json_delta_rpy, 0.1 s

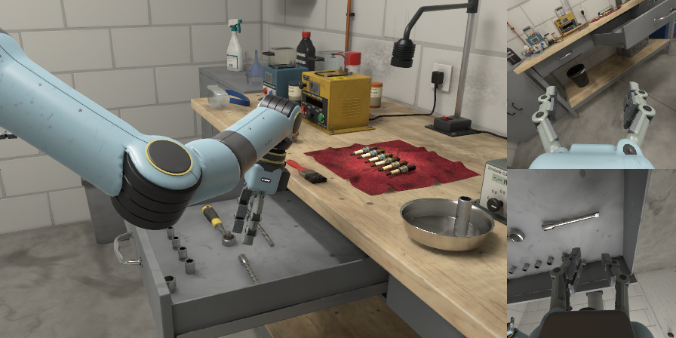R 353 -521 128, -20 21 -96, -84 -54 5, 36. L 567 351 124, 38 -91 -17, -86 -28 -43, 104. Camera -372 -862 557, 86 38 -35, 40 -92 -1

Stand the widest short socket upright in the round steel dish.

{"right": {"position": {"x": -6.1, "y": 21.4, "z": -10.0}, "rotation": {"roll": 1.3, "pitch": 0.4, "yaw": -0.7}}}
